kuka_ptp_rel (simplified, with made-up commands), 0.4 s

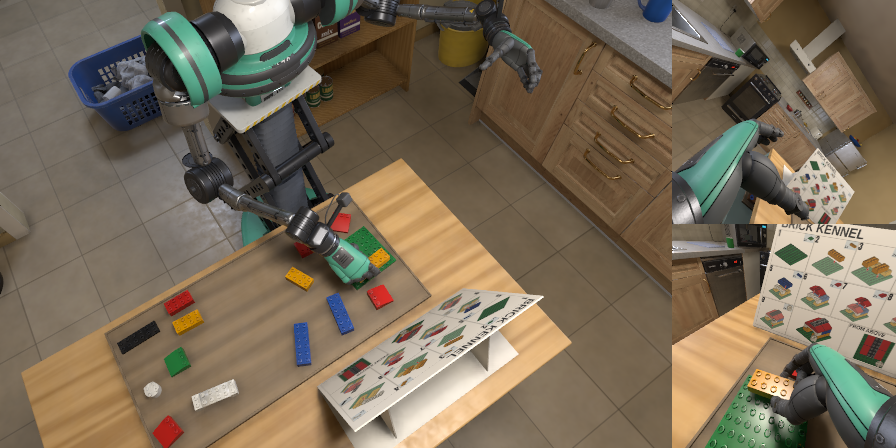R joints 15 13 -10 100 28 -68 26, 535 -117 945, 3 47 -88, 100 -6 0, 14, tips 15 26 124, 16 67 125, 7 44 67, -10 40 59, -21 40 54. L joints -11 44 32 106 -66 46 -149, 475 376 1190, 39 -92 -2, -92 -39 2, 96, tips 15 12 123, 21 -106 124, 4 -106 125, -13 -107 122, -28 -104 102. Torso joints 362. Base. Camera 892 -485 2014, -40 31 -86, 66 75 -4

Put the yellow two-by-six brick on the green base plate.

R: PTP_REL {A1 -0.50, A2 -0.32, A3 -0.38, A4 -1.03, A5 -0.34, A6 1.49, A7 -0.33}
R: GRIP(0.1)
R: SET_middle({middle_x 0.0, middle_y 0.0, middle_z -1.8})
R: SET_ring({ring_x 0.1, ring_y 0.1, ring_z -1.6})
R: SET_little({little_x -0.3, little_y 0.8, little_z -1.0})
L: PTP_REL {A1 -0.05, A2 -0.01, A3 0.04, A4 0.08, A5 -0.02, A6 -0.02, A7 0.03}
